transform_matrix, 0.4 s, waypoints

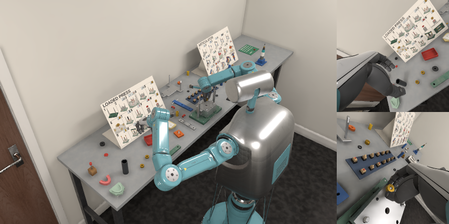R 526 -308 88, 0 1 -100, 21 -98 0, 19, tips 15 30 124, 24 64 125, 6 65 125. L 431 351 297, 0 -1 -100, -100 -1 0, 63, tips 15 -7 125, 21 -85 125, 4 -86 125. Base. Camera -389 1125 1388, 50 -57 -64, -75 -66 0
right matrix: 0.978 0.209 0.003 0.526 0.209 -0.978 0.005 -0.308 0.004 -0.005 -1.000 0.088; gripper: 0.019; thumb: 0.015 0.030 0.124; index: 0.024 0.064 0.125; middle: 0.006 0.065 0.125
left matrix: 0.009 -1.000 0.002 0.431 -1.000 -0.009 -0.005 0.351 0.005 -0.002 -1.000 0.297; gripper: 0.063; thumb: 0.015 -0.007 0.125; index: 0.021 -0.085 0.125; middle: 0.004 -0.086 0.125
base: 0.000 0.000 0.000

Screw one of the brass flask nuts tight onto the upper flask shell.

right matrix: 0.478 0.879 -0.003 0.524 0.879 -0.478 0.004 -0.309 0.002 -0.005 -1.000 0.088; gripper: 0.022; thumb: 0.014 0.030 0.124; index: 0.024 0.066 0.125; middle: 0.006 0.066 0.125
left matrix: 0.009 -1.000 0.003 0.430 -1.000 -0.009 -0.005 0.351 0.005 -0.003 -1.000 0.297; gripper: 0.064; thumb: 0.015 -0.008 0.125; index: 0.021 -0.086 0.125
